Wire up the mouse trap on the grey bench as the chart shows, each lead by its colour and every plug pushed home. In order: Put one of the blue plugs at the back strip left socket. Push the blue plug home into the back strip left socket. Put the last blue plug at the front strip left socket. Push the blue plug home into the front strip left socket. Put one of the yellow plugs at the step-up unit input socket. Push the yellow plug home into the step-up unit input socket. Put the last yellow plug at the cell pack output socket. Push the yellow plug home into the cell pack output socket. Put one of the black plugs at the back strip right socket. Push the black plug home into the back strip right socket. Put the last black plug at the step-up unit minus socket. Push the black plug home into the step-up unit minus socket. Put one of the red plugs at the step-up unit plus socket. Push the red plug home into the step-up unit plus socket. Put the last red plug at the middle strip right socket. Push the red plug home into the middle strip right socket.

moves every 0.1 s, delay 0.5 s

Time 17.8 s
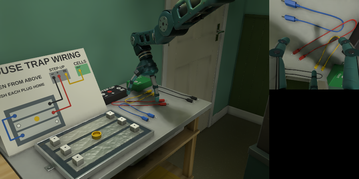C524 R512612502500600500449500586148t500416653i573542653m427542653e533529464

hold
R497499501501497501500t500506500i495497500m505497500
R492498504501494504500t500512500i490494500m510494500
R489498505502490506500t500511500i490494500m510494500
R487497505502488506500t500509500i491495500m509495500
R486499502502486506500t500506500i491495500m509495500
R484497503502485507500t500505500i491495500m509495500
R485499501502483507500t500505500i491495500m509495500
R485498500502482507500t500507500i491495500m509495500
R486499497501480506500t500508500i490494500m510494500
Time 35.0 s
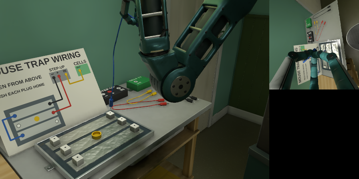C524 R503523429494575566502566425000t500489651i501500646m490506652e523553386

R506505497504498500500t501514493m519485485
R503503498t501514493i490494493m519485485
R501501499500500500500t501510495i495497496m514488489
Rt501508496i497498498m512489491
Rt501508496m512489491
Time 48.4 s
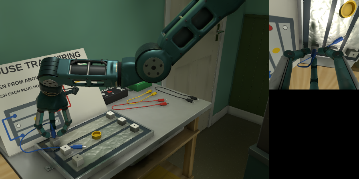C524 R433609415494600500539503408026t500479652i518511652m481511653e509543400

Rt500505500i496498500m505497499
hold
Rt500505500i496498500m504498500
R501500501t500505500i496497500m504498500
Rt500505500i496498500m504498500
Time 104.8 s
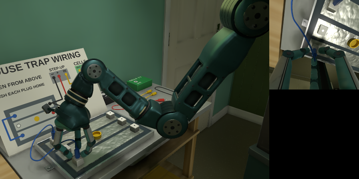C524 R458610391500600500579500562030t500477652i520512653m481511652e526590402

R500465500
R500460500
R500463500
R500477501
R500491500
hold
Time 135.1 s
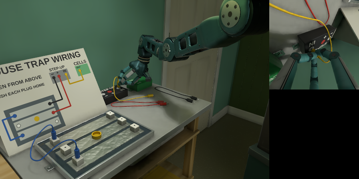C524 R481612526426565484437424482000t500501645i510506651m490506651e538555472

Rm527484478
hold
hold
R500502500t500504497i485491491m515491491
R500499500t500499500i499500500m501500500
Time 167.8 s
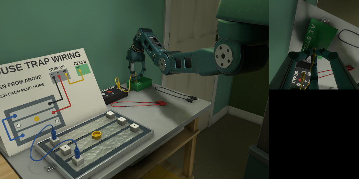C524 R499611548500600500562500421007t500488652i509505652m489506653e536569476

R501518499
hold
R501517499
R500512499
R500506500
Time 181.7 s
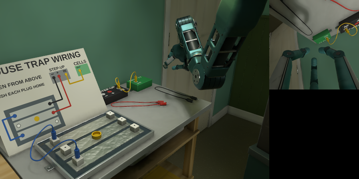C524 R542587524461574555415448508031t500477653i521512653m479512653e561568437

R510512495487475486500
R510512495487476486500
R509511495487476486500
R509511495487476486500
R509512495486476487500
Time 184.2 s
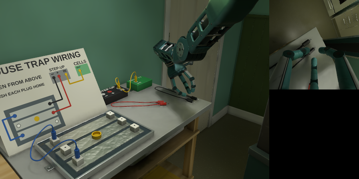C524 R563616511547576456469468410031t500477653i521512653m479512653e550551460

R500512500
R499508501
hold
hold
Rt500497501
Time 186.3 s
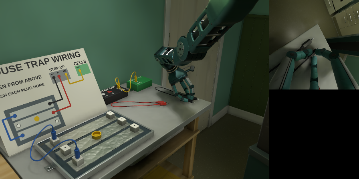C524 R564623509546576455467468411010t500486652i509505651m487508652e550551460

Rt500521486m527483477
Rt500522486i485491489m528482476
Rt500522485m529482475
Rm529482475
R501502499m529481475
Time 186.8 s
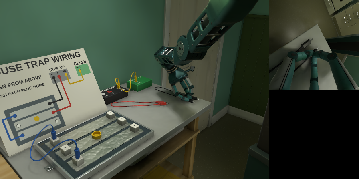C524 R564623509546576455467468411000t500489650i501501646m489506651e550550460

R501498499m529481475
R501493499i486491490m529481475
R500489500t499519488i484491487m526482478
R500486500t499514492i489494492m520486484
R500485499m520486484
R500490500m520486484
Rm520485484
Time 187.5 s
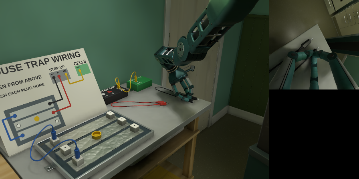C524 R564623508546576455467468411000t500490650i501501646m490506651e550551459

Rm520486484
R500500500m520485484
Rt499516492m521485484
Rm520485484
Rt499516491i488493492m521485484
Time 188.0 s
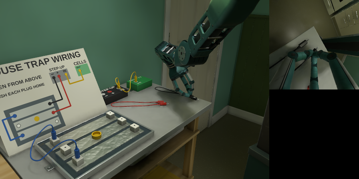C524 R564617508546577455467468411000t500489650i501501646m490506651e551554457

R500499500m521485483
R500490498t499514492i491495494m518486486
R501479495t499517490i488493491m521485483
R502464491m521485483
R503452488500501500500t500519488i486492488m524483480
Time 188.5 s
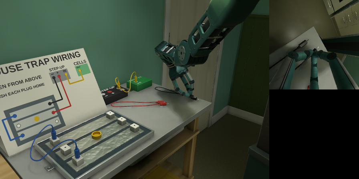C524 R564617508546576455467468411000t500489651i501501646m490506651e551554457

R502446485503505501500t500521487i483490485m527482477
R501446482507509502500t500524484i480489482m529480473
R498453478511510502500m529480474
R494462475515508502500t500523485m529480474
R489470470519503501500i481489483m529480473
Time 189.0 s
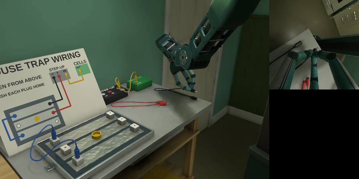C524 R564606506546577455467468411000t500489651i501500646m490506651e552557454

R486475466522499500500m529480473
R481479459522495498500m529480473
R476481453521493496500m529480473
R472484451518492496500m529480473
R470486452516491497500m529480473
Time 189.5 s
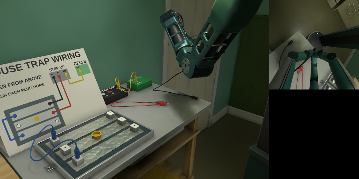C524 R563582496537587467458484411000t500490650i501500646m490506651e553562447

R466489454515490498500m529480473
R463492456514489500500m529480473
R460495459514489503500m529480473
R458497461514489507500m529480473
R456498463515489512500m529480473
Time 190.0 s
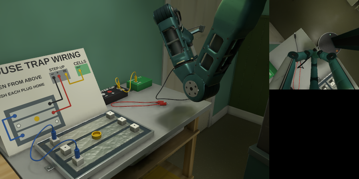C524 R552572474540591506468520407000t500490650i501500646m490506651e552572423

R456499464515490518500m529480473
R455501466513490522500m529480473
R454503468509491523500m529480473
R452509478502494523500m529480473
R451517489496498523500m529480473
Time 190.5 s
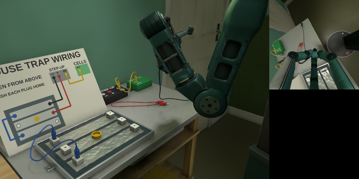C524 R533568453531587538484544412000t500490650i501500646m490506651e555575406

R454525504494500522500m529480473
R461530515496501521500m529480473
R468532522501498520500m529480473
R472532524505494521500m529480473
R473533525506491522500m529480473
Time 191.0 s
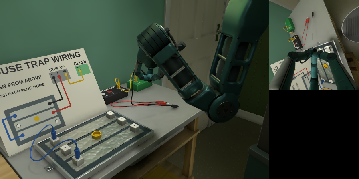C524 R509571438491585552477549416000t500490650i501500646m490506651e558576400

R473535525506491522500m529480473
R474537524504493517500m529480473
R476538521502495510500m529480473
R482534515m529480473
R490527508500499502500m529480473
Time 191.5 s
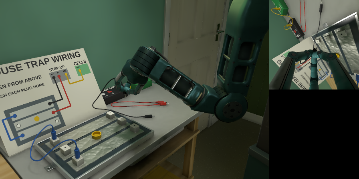C524 R490586446459577550466538414000t500490650i500500646m490506651e565576402

R496516503m529480473
Rt500521487i483490485m527481475
Rt500515491i489494491m521484482
Rm521484482
Rm521484482
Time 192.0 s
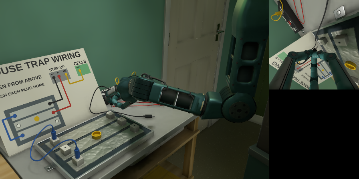C524 R478603456441565548466534412000t500489650i500500646m490506651e572576401

Rt500516491m521484482
Rm521484482
R500500500m521484482
Rm521484482
Rm521484482
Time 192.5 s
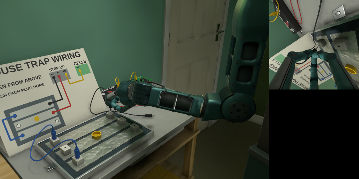C524 R478606456440564548466534412000t500489651i500500646m490506651e571576401

Rm521484482
R499503500m521484482
R499505500m521484482
R499505500m521484482
R499504500m521483482
R500504500m521483482
R500504500m521483482
R500504500m521483482
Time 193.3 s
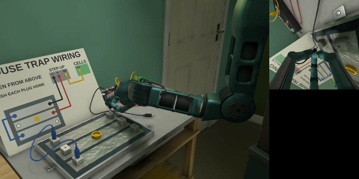C524 R477606456440564548466534412000t500489651i501500646m490506651e571576401

R500503500m521483482
Rm521483482
Rt500517490i487493490m522483480
Rt500520488i485491487m525481477
Rt500522486i482490484m528480474
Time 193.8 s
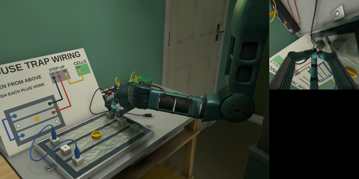C524 R477608456440564548466534412000t500489651i501500646m490506651e571576401

R500502500t500523486i481489483m529479473
R500504500m529479472
R500507500m529479472
R500507501m529479472
Rt500523485m530483475
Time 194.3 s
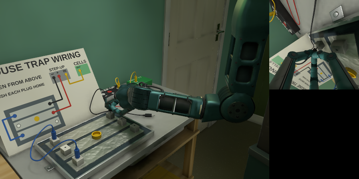C524 R477609456440564548466534412000t500489651i500500646m490506651e571576401

hold
hold
R500501501t500521487i483490486m527484478
R500499501t500510494i495497496m516491489
R500498501t500496500i511506504m499500498
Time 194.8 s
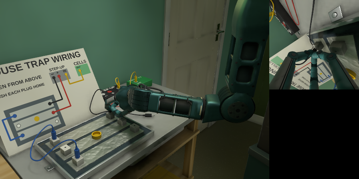C524 R477610456440564548466534412000t500489651i500500646m490506651e571576401

R500497501499500499500t500490502i518510506m492505501
R499496501495500494500t500489502i517510506m491505501
R498495502490501488500t500491502m492505502
R496496503487501485500t500497501m497502501
R496497503486501485500t500501500
R496497503486500485500
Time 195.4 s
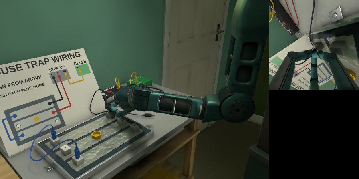C524 R477610456440564548466534412001t500488651i502501646m490506651e571576401

R496497504487500484500
R497498504487501484500
R497499503487501485500
R497499503486501485500
R496500504486501484500
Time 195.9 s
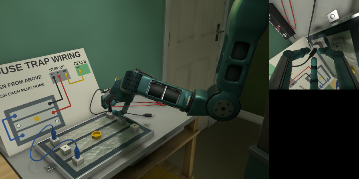C524 R476609457455581537471525408027t500478653i518511652m481511652e561576404

R496500504487501484500
R497501503488500486500
R498500502492500491500
hold
hold
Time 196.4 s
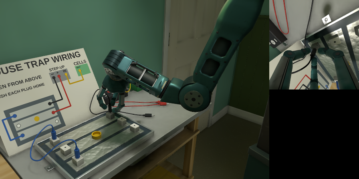C524 R475608458480597516475511404026t500479653i518511652m481511653e543572411

R501500500
Rt500503500i498499500m503499500
Rt500505500i497498500m504497500
Rt500505500i496498500
Rt500505500i496498500m505497500
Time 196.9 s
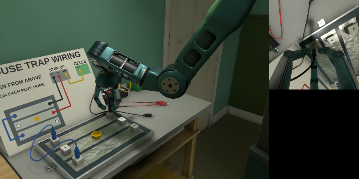C524 R474609459500600500475500403026t500479653i518511652m481511653e530565418

Rt500505500i496498500m505497500
Rt500505500i496498500m505497500
Rt500505500i496498500m505497500
Rt500500499i496498500m500500499
Rt500506497i494496497m508495496
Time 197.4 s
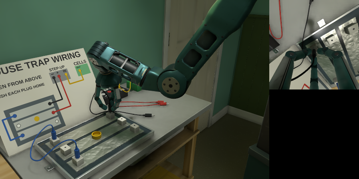C524 R475609459500600500475500403019t500483653i516509652m484509653e530565418

Rt500517491i482489488m521488486
Rt500521488i477487483m526485482
hold
hold
hold
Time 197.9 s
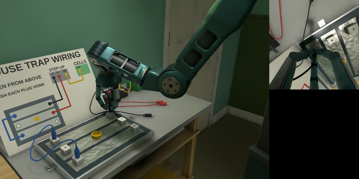C524 R475608459500600500475500403010t500487653i512507653m488507654e530565418

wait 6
R501500501
R501501501
R501504500
R501506499
R501509499t500521487i475486481m527484479
R502511500t500524485i473484478m530482476
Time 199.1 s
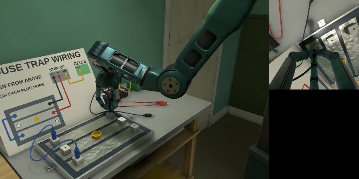C524 R475609459500600500475500403007t500489652i510506652m489506652e530565418

R502512499t500526483i470483475m532481473
R502513499m532481473
hold
hold
R501504500
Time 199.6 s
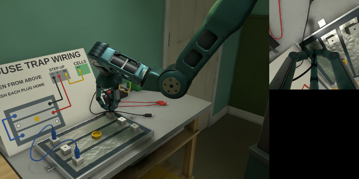C524 R475609459499600501475500403007t500489652i510506651m490506652e530566417

R501500500
R501499500
hold
R501499500t500524485i473484478m530483476
Rt500519489i478488485m524486483
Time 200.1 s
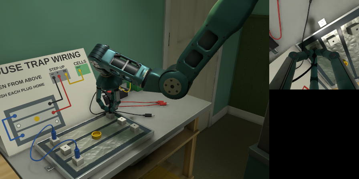C524 R475611459499600501475501403006t500490652i510506651m490506652e531566417

Rt500515492i482490488m520488487
Rt500505497i493496496m507496496
Rt500500499i500500499m500500499
Rt500499500i501500500m499500500
Rt500499500i501501500m499500500
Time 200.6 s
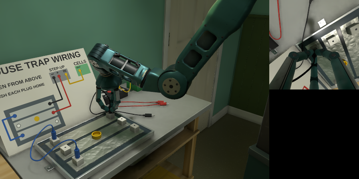C524 R475610459500600500475500403006t500489652i510506651m490506652e530566417

Rt500498500i501501500m499501500
Rt500494500i505503500m496502500
Rt500491500i508505500m492505499
Rt500492500i506504500
Ri504502501m496502500
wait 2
R500498500
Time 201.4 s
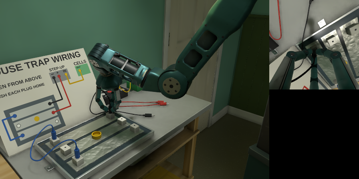C524 R475610459500600500475500403017t500483652i514508652m485509653e530566417

R500493500
R500486500
R500475500
R500465500
R500461500
R500463500
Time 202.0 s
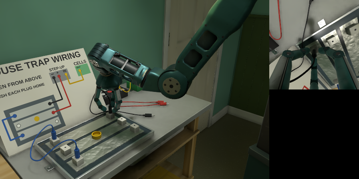C524 R475610459500600500475500403030t500477652i520511653m480512652e530566417

R500477500
R500491500
hold
hold
R506492502500502501500
